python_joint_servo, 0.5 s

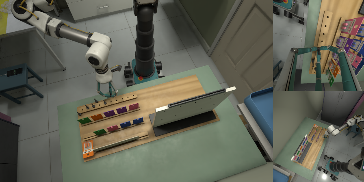R joints 50 66 -79 130 52 -77 77, 448 -269 75, 16 0 -99, 97 -18 15, 10, tips 0 -11 199, 11 6 199, -9 6 199. Torso joints 456. Base. Camera 851 -149 889, -44 3 -90, 13 99 -4
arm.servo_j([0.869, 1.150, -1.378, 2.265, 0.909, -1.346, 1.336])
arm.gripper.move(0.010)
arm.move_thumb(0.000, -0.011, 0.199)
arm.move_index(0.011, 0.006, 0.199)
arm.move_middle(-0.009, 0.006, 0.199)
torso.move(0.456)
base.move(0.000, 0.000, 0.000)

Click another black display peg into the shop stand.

arm.servo_j([0.737, 1.095, -1.437, 2.405, 0.297, -1.330, 1.541])
arm.gripper.move(0.000)
arm.move_thumb(0.000, -0.002, 0.196)
arm.move_index(-0.002, -0.001, 0.194)
arm.move_middle(0.003, -0.002, 0.194)
